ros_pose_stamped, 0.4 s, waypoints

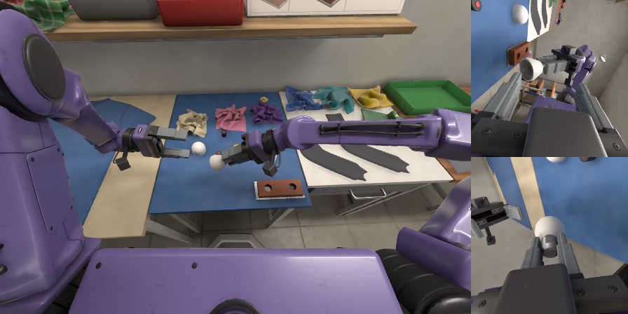R 377 20 156, 0 83 -55, 0 -55 -83, 24. L 400 153 190, 0 -99 -17, 0 -17 99, 80. Base. Head 0 57. Camera 120 0 566, 54 0 -84, 0 -100 0
right_pose: {position: {x: 0.3773, y: 0.0200, z: 0.1563}, orientation: {x: -0.881, y: 0.000, z: 0.000, w: 0.474}}
right_gripper: {position: 0.0241}
left_pose: {position: {x: 0.4001, y: 0.1531, z: 0.1903}, orientation: {x: 0.766, y: -0.002, z: 0.000, w: 0.643}}
left_gripper: {position: 0.0800}
base: {forward: 0.0000, left: 0.0000, turn_left: 0.000}
head: {pan: 0.000, tilt: 1.001}

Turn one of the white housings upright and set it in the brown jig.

right_pose: {position: {x: 0.3890, y: -0.0004, z: 0.1734}, orientation: {x: -0.802, y: -0.001, z: 0.000, w: 0.598}}
right_gripper: {position: 0.0193}
left_pose: {position: {x: 0.4000, y: 0.1147, z: 0.1907}, orientation: {x: 0.736, y: 0.001, z: -0.004, w: 0.677}}
base: {forward: 0.0000, left: 0.0000, turn_left: -0.001}
head: {pan: 0.002, tilt: 1.002}
